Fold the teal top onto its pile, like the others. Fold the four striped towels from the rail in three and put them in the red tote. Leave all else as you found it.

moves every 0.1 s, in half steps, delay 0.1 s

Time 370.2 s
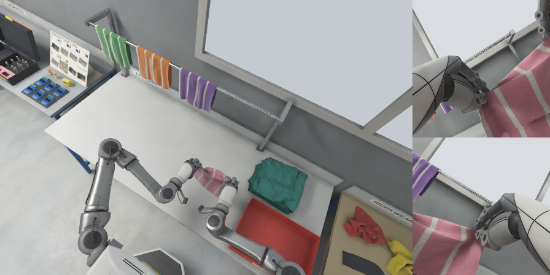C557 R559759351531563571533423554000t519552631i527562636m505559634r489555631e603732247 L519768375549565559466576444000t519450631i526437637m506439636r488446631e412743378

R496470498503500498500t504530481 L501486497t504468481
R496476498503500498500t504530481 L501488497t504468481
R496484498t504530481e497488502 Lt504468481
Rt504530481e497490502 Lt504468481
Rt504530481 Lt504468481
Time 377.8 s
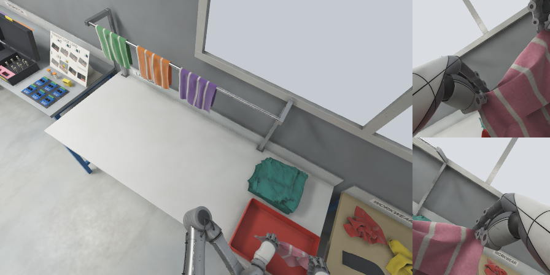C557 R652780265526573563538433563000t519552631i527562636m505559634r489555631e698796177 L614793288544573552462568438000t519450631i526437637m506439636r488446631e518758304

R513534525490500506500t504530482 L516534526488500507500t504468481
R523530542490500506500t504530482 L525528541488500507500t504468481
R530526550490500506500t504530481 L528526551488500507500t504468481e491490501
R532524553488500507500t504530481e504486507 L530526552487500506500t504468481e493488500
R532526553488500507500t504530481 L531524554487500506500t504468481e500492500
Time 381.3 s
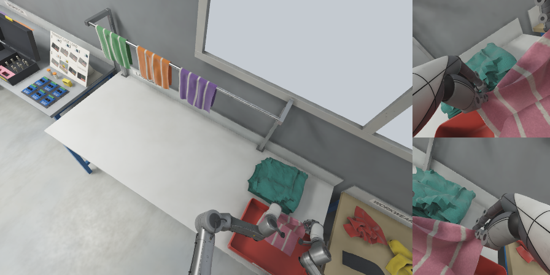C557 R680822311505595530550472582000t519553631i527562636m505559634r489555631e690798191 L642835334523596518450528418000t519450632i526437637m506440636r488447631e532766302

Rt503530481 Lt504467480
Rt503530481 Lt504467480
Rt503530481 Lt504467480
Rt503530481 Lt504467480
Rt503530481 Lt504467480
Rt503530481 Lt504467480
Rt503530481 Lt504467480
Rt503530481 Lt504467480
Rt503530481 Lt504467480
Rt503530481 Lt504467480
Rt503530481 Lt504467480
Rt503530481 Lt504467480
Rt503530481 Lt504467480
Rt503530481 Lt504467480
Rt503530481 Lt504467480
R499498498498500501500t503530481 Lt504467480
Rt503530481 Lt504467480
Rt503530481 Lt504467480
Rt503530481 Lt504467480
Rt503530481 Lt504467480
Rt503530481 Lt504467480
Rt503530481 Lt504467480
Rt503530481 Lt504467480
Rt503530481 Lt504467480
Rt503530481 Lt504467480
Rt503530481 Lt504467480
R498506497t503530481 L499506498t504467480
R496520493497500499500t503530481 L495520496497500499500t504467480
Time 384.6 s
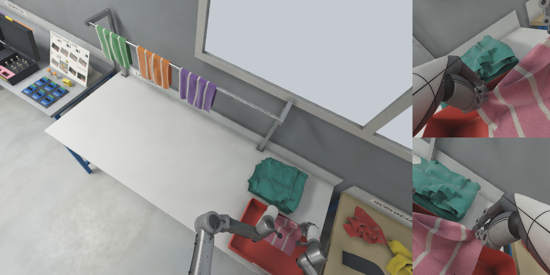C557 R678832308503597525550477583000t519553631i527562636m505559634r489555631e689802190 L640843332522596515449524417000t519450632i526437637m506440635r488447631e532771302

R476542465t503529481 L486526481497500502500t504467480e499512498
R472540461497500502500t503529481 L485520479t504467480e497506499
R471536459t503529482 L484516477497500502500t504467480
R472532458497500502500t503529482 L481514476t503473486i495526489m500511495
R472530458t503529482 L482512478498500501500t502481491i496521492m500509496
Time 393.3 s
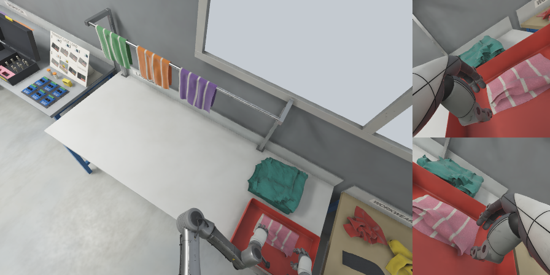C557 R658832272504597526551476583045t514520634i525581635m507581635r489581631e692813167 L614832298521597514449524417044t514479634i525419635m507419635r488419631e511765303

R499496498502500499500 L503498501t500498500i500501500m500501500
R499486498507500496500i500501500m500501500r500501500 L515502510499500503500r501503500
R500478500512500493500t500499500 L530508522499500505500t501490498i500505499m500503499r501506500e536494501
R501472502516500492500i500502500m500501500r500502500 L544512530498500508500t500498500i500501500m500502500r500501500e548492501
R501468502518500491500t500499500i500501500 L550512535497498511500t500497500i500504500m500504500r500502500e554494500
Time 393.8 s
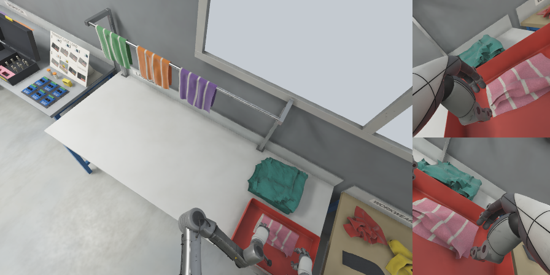C557 R658829272506595530550471582046t514520634i525582635m507582635r489582631e692813167 L617833301519597514449522417039t514476634i525421635m507420635r489421631e514765304

R499464503520498488500t500498500i500502500m500502500r500502500 L552512536496498509500t500499501i500504501m500504501r500504500e557496498
R499462503522498486500i500501500 L553514538496500509500t500497500m500505500e561498496
R500460504523500488500t500498500i500502500r500502500 L553516538498500508500t501496500i500505500m500505500r500505500e564500494
R500460504525500487500i500501500r500501500 L550518535498498508500t501496500i500507500m500506500r500505500
R500460504527498486500t500498500i500502500m500501500r500501500 L541520529500498507500i500507500m500505500r500505500
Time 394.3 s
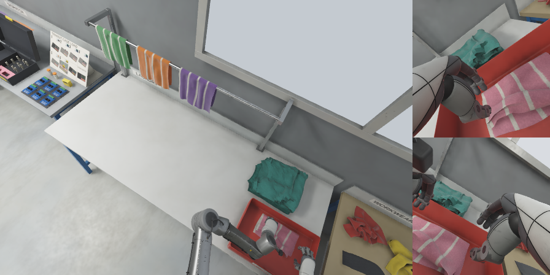C557 R659819274516587547545451575050t513518634i525584635m507584635r488585631e692814165 L631838311510599510448514416029t515472634i525427636m506427635r489427631e529763303

R500458504527498486500i500501500r500501500e499502491 L533522524499500505500t501496500i500506500m500505500r500505500
R500456504527498486500t500498500i500502500m500502500r500502500e500502493 L524530520498500504500m500505499r500505500
R499458505527498486500i500501500e499504494 L519538516t501496500i500503500m500505500r500505500
R499462505525500487500t500498500i500502500m500502500r500502500 L514548512498500501500t501496500r500503500
R500462504523500488500i500501500 L512550512498500501500t501496500i500503499m500503500r500503500
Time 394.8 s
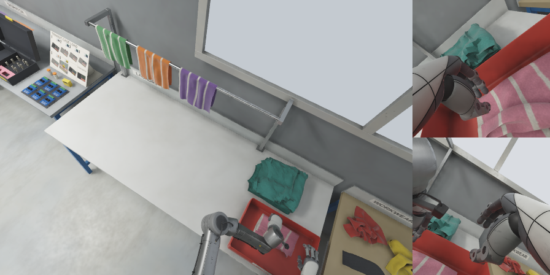C557 R660808277525571566537430561054t513516634i525586635m507586635r488587631e691815162 L640846318504600508448509415015t516466634i525435636m506435635r489435631e540767300

R500464504522498486500i500502500m500502500 L509542506497500499500t501496500
R500466504520498488500t500499500r500501500 L504530502t501492498i499507498m500503499
R500470504520500490500t500498500r500502500 L499516498t500500501i500500501m500501500
R500474504516500492500i500501500m500501500e501498502 L494506494t500498499i500501500m500501500e505502497
R499478503512500493500t500498500i500501500m500502500r500502500 L492502486t501488496i499505498m500504499
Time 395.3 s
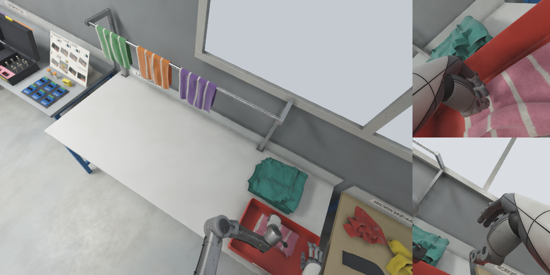C557 R661798279532554578528416546058t513514634i525588635m507588635r488589631e690817162 L642856319504600506448507415002t517459633i524441635m506439635r489438631e543774299

R498482501510498494500 L489498481t500501500i500499500m500499500
R498490501i500501500 L483500475
L481500472
L480502468
L479500466
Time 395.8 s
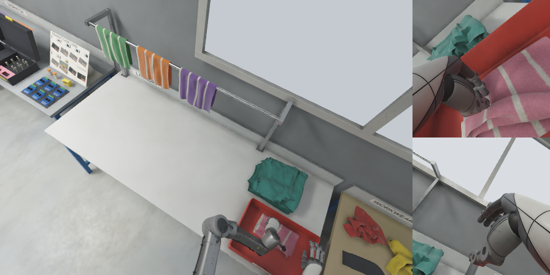C557 R661795280533547582524412540061t512512634i525589635m507590635r488590631e691816161 L639856314504600506448508415005t517460634i524439635m506438635r489438631e540774299

L478500464e492500502
L478500464
L476500465
L478500464
L479500466
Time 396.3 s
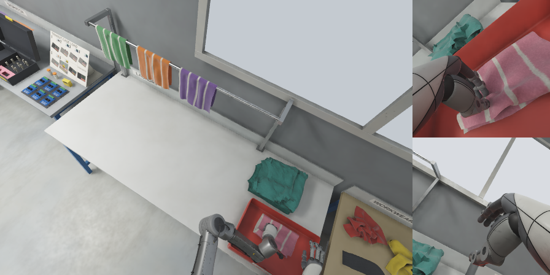C557 R661795280533547582524412540061t512512634i525589635m507590635r488590631e691817161 L634857305504600507448508415006t517461634i525439635m506438635r489438631e537775300

L480500468
L483498473e500498500
L484496477t500502500i500497500m500498500r500497500
L481484484502500499500t500503500
L476470487504500495500
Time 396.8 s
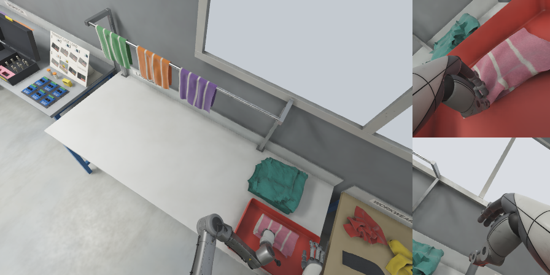C557 R661795280533547582524412540061t512512634i525589635m507590635r488590631e691816161 L629856298504600507448508415007t517461634i525438635m507437635r489437631e535775300

L470448493505502490500t499504500i500496500m500496500r500496500
L463432497507502489500t500502500i500498500m500498500r500498500e449468512
L461424501508502486500t499505500i500495500m500495500r500495500e448462511
L460424503508500486500t500502500i500498500m500498500r500498500e444464508
L464434503507500489500t499505500i500495500m500495500r500495500e454470505
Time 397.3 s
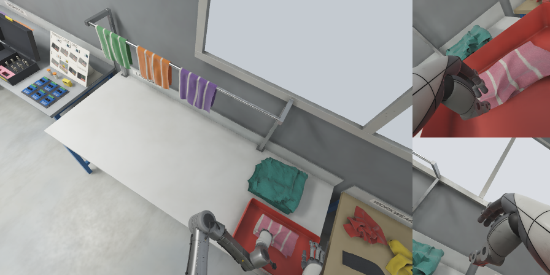C557 R661795280533547582524412540061t512512634i525589635m507590635r488590631e691816161 L621842297513598512448517416017t516466634i525433635m507433635r489432631e523769303

L473448502506500491500t499505500i500495500m500495500r500495500
R499498498 L486472499
L496490500502500499500
hold
hold
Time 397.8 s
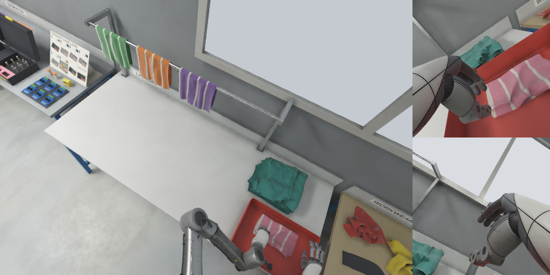C557 R661795280533547582524412540061t512512634i525589635m507590635r488590631e691816161 L616832297520597516449524417029t515472634i525427635m507427635r489426631e515765304

R498494497 L497482499509502495500t500502500i500498500m500498500r500498500
R496492498502502499500 L495464503514502489500
R496490498 L492452507521500485500t499504500i500496500m500496500r500496500
R497490499502500499500 L491448508525500483500t500502500i500498500m500498500r500499500e486498499
R499488498 L491444508526502482500t499504500i500496500m500496500r500496500e481494500
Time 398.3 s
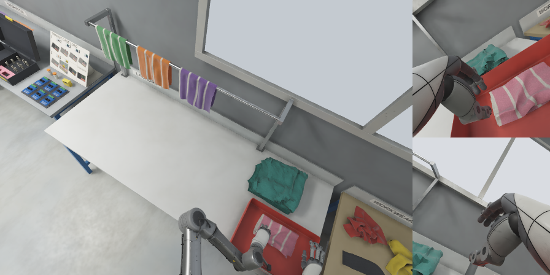C557 R661794280534546582524411540061t512512634i525589635m507590635r488590631e690817162 L616825299526593525451535420034t514474634i525424635m507424635r489423631e513765304

R498488497 L492440510528502481500t500502500i500498500m500498500r500499500e483496499
R496486498502500499500 L492438510531502479500t499504500i500496500m500496500r500496500e483500499
R496486498 L492440510531502479500t500501500i500499500m500499500r500499500e487500498
R497488499502500499500 L491440512531500479500t499504500i500496500m500496500r500495500e487502498
R497488499 L492438514531500479500t500502500i500499500m500499500r500498500e487500498
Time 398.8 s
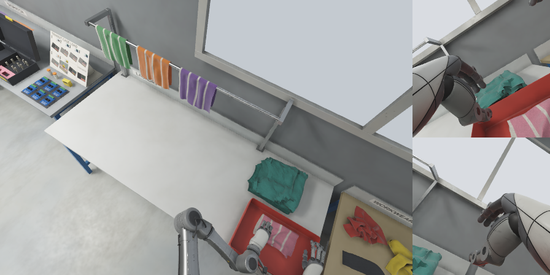C557 R660791280534545583523411539061t512512634i525589635m507590635r488590631e691816163 L614809303543577547459563434043t514479634i525420635m507419635r489419631e508763303

R496490498502500499500 L493442511531502481500t499505500i500496500m500496500r500496500e487500498
R496488498 L492444510529502482500t500501500i500499500m500499500r500499500e490494499
R496490498503500501500 L494450509525502483500t499504500i500496500m500496500r500496500
R498490497 L496456509521502485500t500501500i500499500m500499500r500499500
R499492498502502499500 L495466508518500487500t499504500i500495500m500496500r500496500
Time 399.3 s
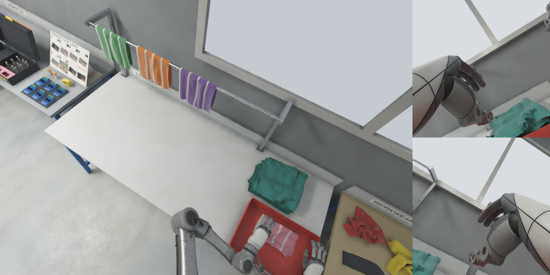C557 R660788280534544583523410538061t512512634i525589635m507590635r488590631e691815164 L613793307555554564471584454050t513483634i525416635m507416635r489415631e505762303

R499494498 L496472505514500489500t499504500i500495500m500496500r500496500
L498484501509500495500i500496500
hold
hold
L499498498
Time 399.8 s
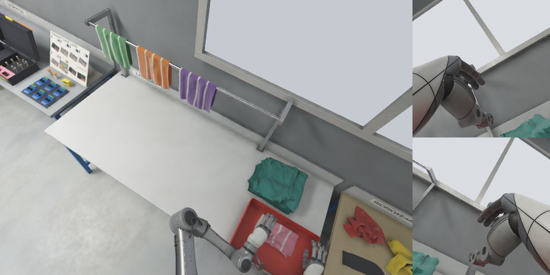C557 R660787280535543583523410537061t512512634i525589635m507590635r488590631e691815165 L613787308558544569477590463061t512487634i525411635m507411635r489410631e504763303

hold
B501503500
B502507500
B504513500
B505519500
B507524500
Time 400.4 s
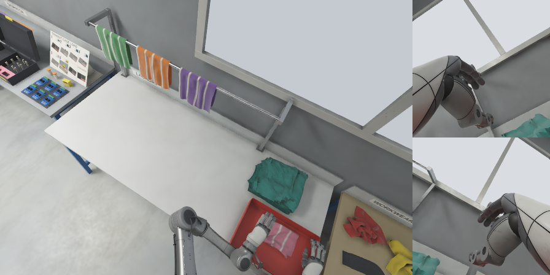C557 R658787282535543583523410537061t512512634i525589635m507590635r488590631e689815167 L611787310558544569477590463061t512488634i525411635m507411635r489410631e501763305

B509529500
B510534501
B511539501
B513544500
B514549500
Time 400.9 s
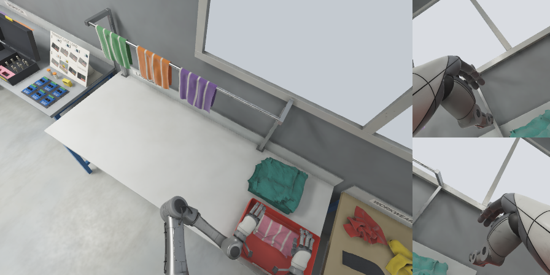C557 R647787295535543583523410537061t512512634i525589635m507590635r488590631e677815180 L599787323558544569477590463061t512488634i525411635m507411635r489410631e490763318

B515552501
B516556501
B517559500
B518562500
B519565501
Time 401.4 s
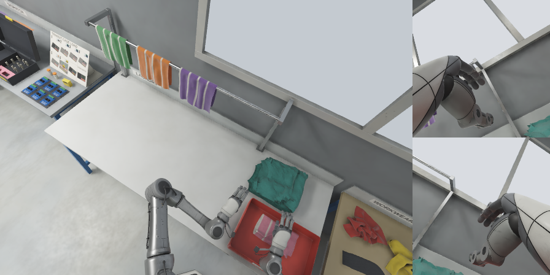C557 R627787317535543583523410537061t512512634i525589635m507590635r488590631e657815202 L579787345558544569477590463061t512488634i525411635m507411635r489410631e470763340

B520568501
B520569501
B521570501
B521572501
B521573500
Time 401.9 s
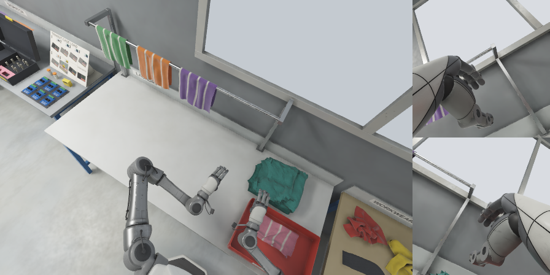C557 R601787345535543583523410537061t512512634i525589635m507590635r488590631e632815230 L553787373558544569477590463061t512488634i525411635m507411635r489410631e444763367

B521573500
B522573501
B521572501
B521571501
B520569501
